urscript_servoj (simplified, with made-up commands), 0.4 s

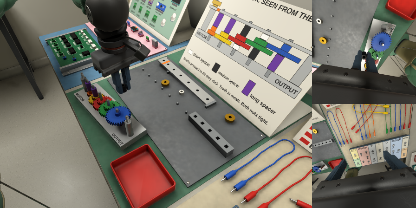R joints 135 67 -109 103 -68 108 -144, 659 -479 282, 0 0 -100, 0 -100 0, 110. L joints 114 34 -97 124 109 -84 8, 565 18 102, 1 0 -100, -98 -17 -1, 14. Torso joints 482. Camera 421 -437 485, 34 63 -70, 86 -51 -4
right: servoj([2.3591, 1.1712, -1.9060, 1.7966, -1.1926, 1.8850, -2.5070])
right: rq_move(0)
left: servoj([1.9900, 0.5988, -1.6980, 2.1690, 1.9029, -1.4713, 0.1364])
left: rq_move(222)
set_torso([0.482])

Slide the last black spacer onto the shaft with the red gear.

right: servoj([2.3576, 1.1713, -1.9068, 1.7943, -1.1936, 1.8844, -2.5097])
left: servoj([2.0279, 0.6951, -1.6761, 2.2997, 1.9505, -1.4874, 0.1731])
left: rq_move(254)
